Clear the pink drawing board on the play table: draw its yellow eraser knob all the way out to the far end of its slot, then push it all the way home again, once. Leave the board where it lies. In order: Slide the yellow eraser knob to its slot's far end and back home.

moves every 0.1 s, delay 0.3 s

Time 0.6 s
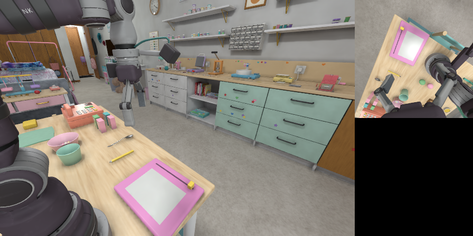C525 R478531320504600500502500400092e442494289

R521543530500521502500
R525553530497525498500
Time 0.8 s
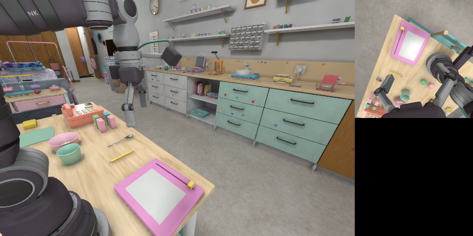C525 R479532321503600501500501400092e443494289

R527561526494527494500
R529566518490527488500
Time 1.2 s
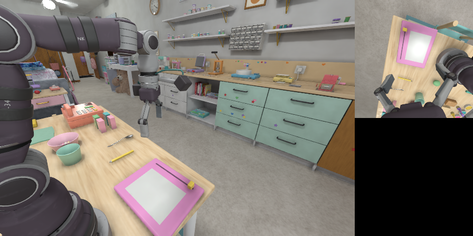C525 R484543329500600502482502402092e450496298

R529554493483515472500
R528542488483510470500
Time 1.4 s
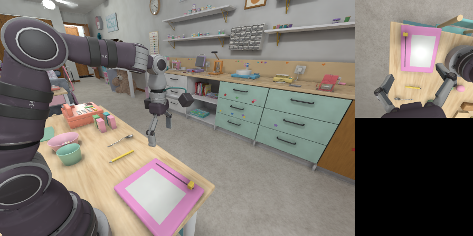C525 R490556335505600495462497407092e454499304

R525529487485506471500
R521518488487502475500e495523522
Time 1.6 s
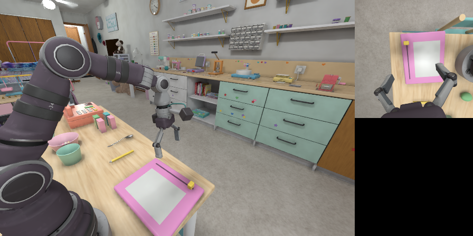C525 R495568335515598485450494413092e456504312

R516510492491500480500
R510505495494499487500
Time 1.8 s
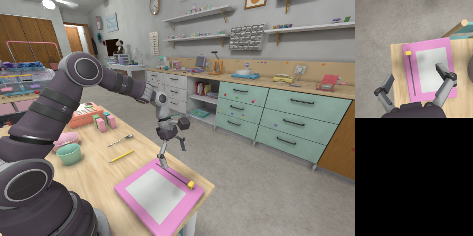C525 R500576334530592474443495418092e455509319

hold
hold
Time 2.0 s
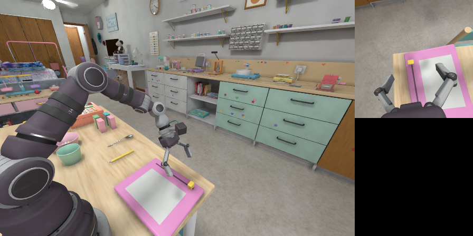C525 R504580331543584466441497419092e454513323

hold
R501501500500500500460
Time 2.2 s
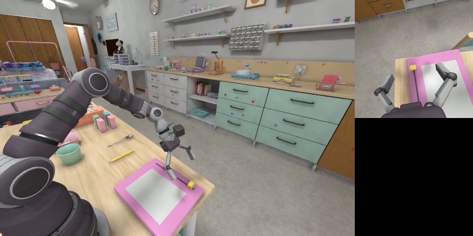C525 R506581330551578463441500419092e454515325

R502505500499501499460
R504510501499501499460
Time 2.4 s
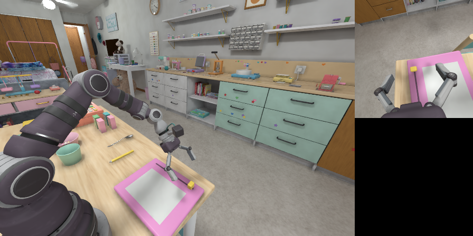C525 R506581330552576462441500419092e453516325

R507519502499503498500
R509526503499504498460
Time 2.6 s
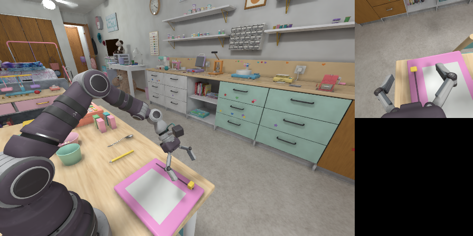C525 R506581330552576462441500419092e453516326

R508529502498504498460
R505527501498503498467
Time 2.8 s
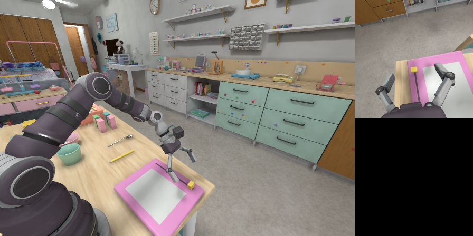C525 R507583330553575461441500420086e454517326

R502520500
R500513500500501499460
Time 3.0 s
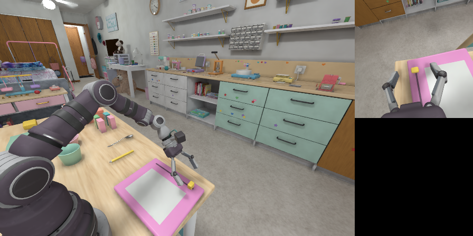C525 R509588331553575459438500421069e455521328

R500507500500500500460
R500504500500500500463
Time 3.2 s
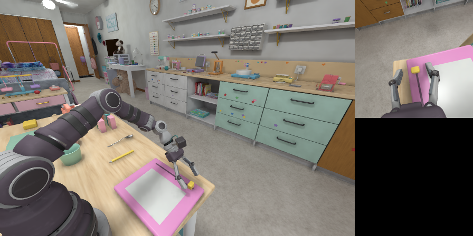C525 R509592331553573457437500422051e456527330

hold
hold
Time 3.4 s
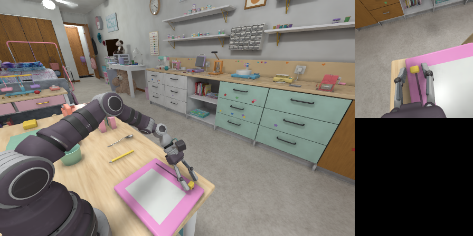C525 R509594331553573457437500423032e457529330

hold
R496501504
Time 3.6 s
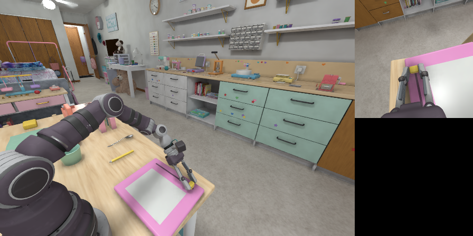C525 R509595331553573456437500423022e457530331

R490501509
R481501517
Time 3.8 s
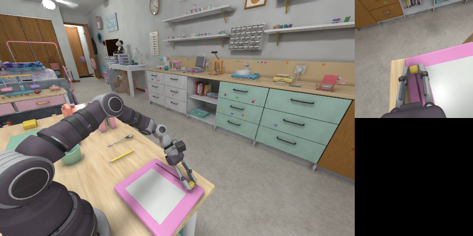C525 R509595331553573456437500423021e457530331

R473501523
R468501527
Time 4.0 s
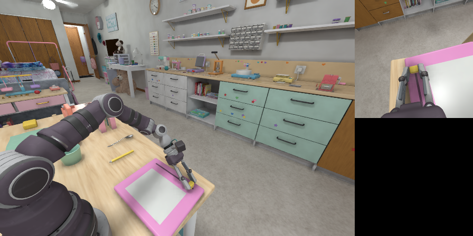C525 R509595331553573456437500423021e457530331

R466501529
R465501530
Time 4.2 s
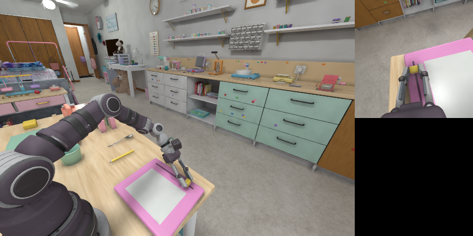C525 R507595333553573456437500423021e455530331

R464501530
R464501530
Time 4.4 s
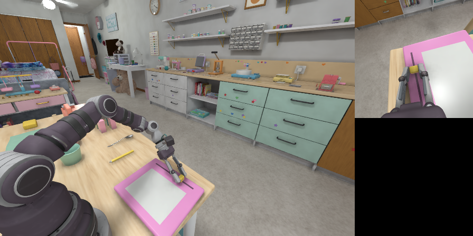C525 R500595339553573456436499423021e452531333

R466501529
R469501527
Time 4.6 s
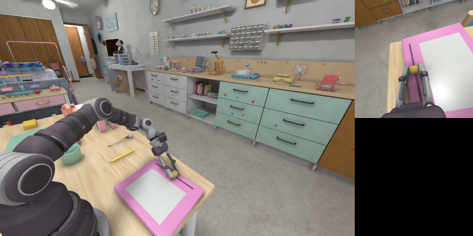C525 R494595344553572456436499423021e448534334

R473501524
R480501518
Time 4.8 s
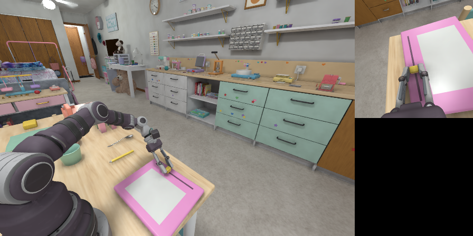C525 R488595348553572456436499423021e444537335

R486501512
hold
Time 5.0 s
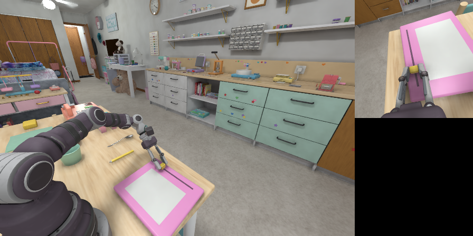C525 R482595353553572456436499423021e441541335

R496501503
hold
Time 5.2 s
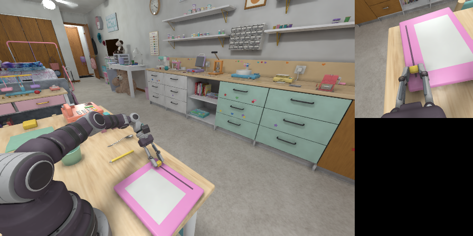C525 R479595355553573456436499423021e440545335

hold
hold
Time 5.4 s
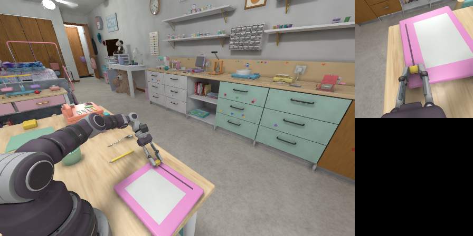C525 R478595356553573456436500423021e440546335

R504501498
R510501493
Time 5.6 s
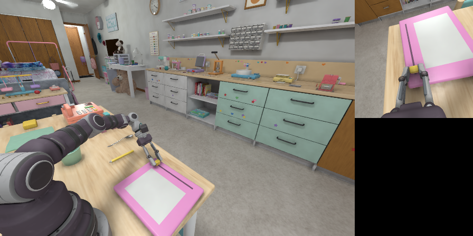C525 R478595356553573456437500423021e440546335

R520501485
R528501478
R533501473
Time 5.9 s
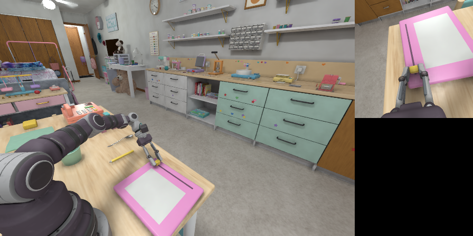C525 R478595356553573456437500423021e439546335

R535501471
R536501470e526480494
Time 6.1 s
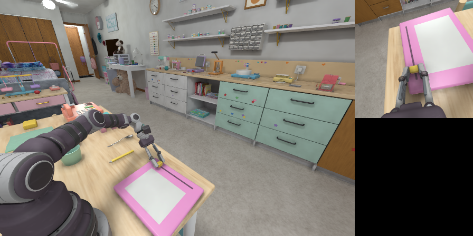C525 R482595353553573456437500423021e440543335

R536501470
R536501470
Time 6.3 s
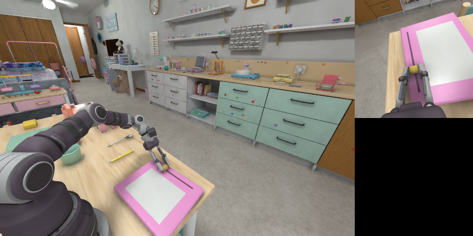C525 R487595349553573457437500423021e442538335

R535501471
R532501473
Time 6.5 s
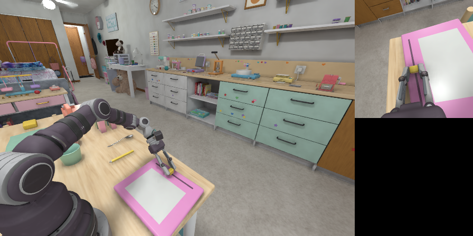C525 R493595344553573457437500422021e446534334

R528501477
R521501483
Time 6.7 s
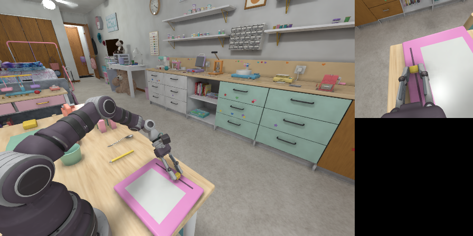C525 R498595340553573457437500422021e451532333

R514501489
R508501494
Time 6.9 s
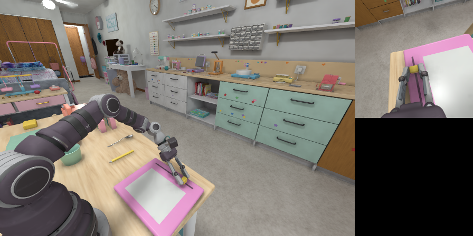C525 R505595335553573457437500422021e454530332

hold
hold
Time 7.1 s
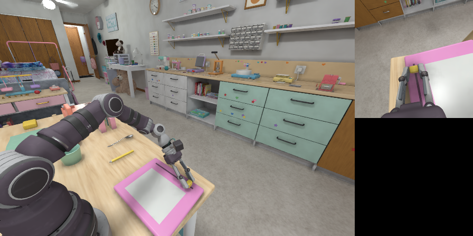C525 R508595332553573457437500422021e457529331

hold
R501501499500500500515
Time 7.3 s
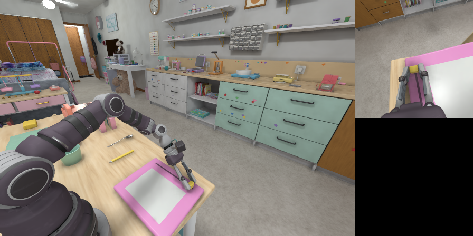C525 R509595331553573457437500422021e458529330

hold
hold
R501500499
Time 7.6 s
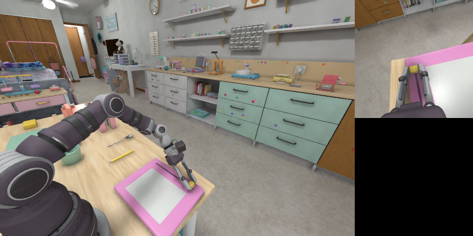C525 R509595331553573457437500423021e458529330

hold
hold
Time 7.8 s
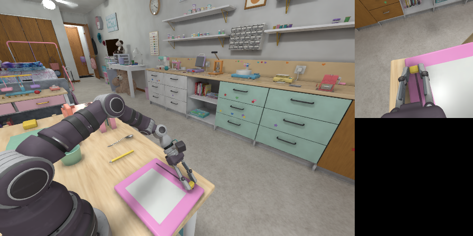C525 R510595331553573457437500423025e458530330

R500499500500500500540
R498494502500500500540
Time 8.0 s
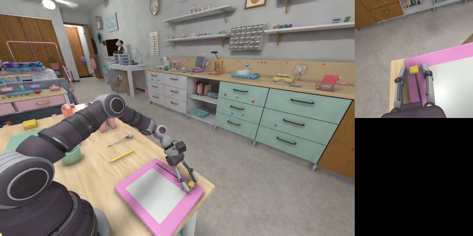C525 R510595331553573457437500423036e458530330

R496488503501500500540
R492476507501500501540
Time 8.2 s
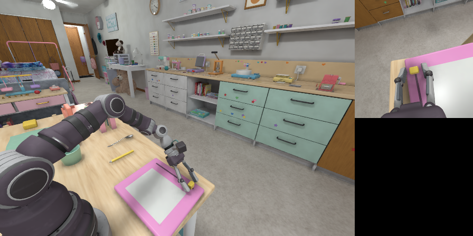C525 R510595331553573457437500423036e458530330

R487467510501500501537
R483461514501500502500
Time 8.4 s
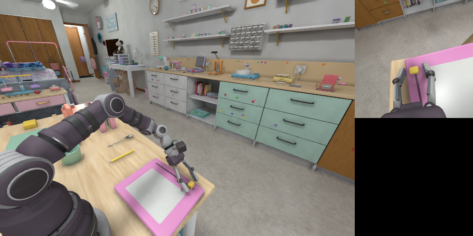C525 R510594331553573457437500423047e458529330

R481460515
R484467514501500501500
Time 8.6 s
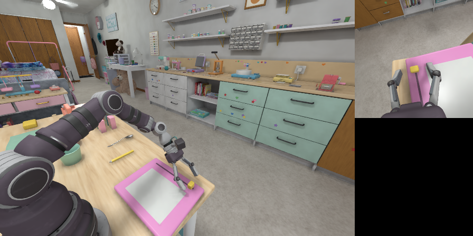C525 R509592331553573457437500423059e457527330

R488476511501500501500
R493487506
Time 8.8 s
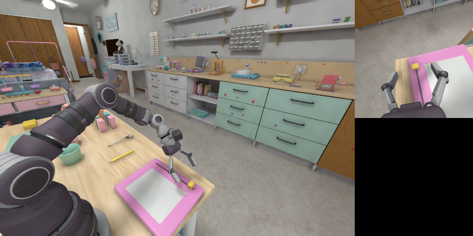C525 R506585334552574458437500423081e454522329

hold
hold
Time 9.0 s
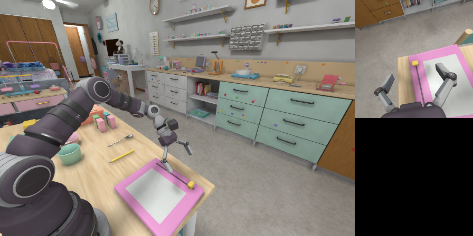C525 R503578336551575458437500422092e451519328

hold
hold
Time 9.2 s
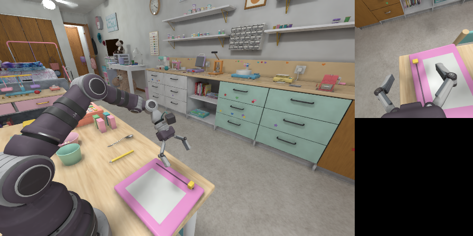C525 R501575338551576459437500422092e450518328

hold
hold
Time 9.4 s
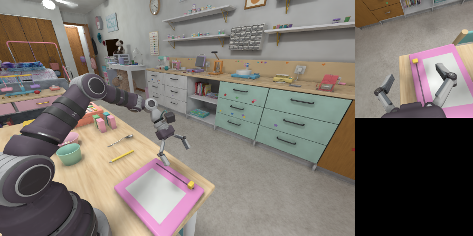C525 R501575338551576459437500423092e450518328

hold
hold
